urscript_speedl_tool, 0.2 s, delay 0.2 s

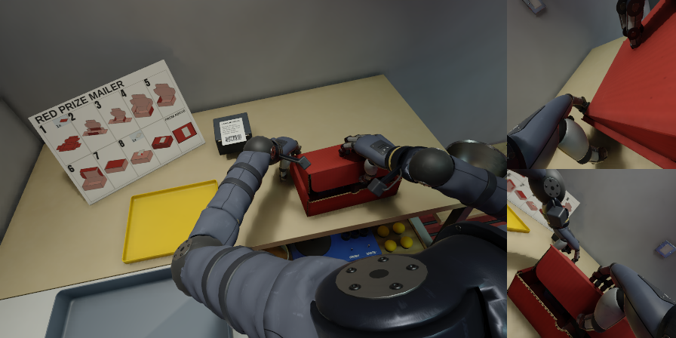R 177 616 526, -18 93 33, -45 -37 81, 63, tips 16 8 125, 21 87 125, 4 86 125, -12 82 122, -28 83 110. L 18 690 608, 5 99 11, -44 12 -89, 69, tips 15 -5 125, 24 -88 125, 6 -88 125, -10 -40 66, -22 -39 59. Base. Camera 739, -10 75 66, 99 13 0

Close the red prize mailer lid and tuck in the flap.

speedl(in_tool([-0.032, -0.078, -0.016, 0.75, -0.01, 0.00]), a=5) # right
rq_move(82) # right
set_thumb([0.002, -0.019, 0.000]) # right
set_index([0.001, 0.018, 0.000]) # right
set_middle([0.000, 0.011, 0.000]) # right
set_ring([0.000, 0.008, 0.000]) # right
set_little([0.001, -0.009, 0.003]) # right
speedl(in_tool([0.000, 0.000, 0.000, 0.00, 0.00, 0.00]), a=5) # left
rq_move(72) # left
set_thumb([0.000, 0.000, 0.000]) # left
set_index([0.000, 0.000, 0.000]) # left
set_middle([0.000, 0.000, 0.000]) # left
set_ring([0.000, 0.000, 0.000]) # left
set_little([0.000, 0.000, 0.000]) # left
set_base([0.000, 0.000, 0.00])
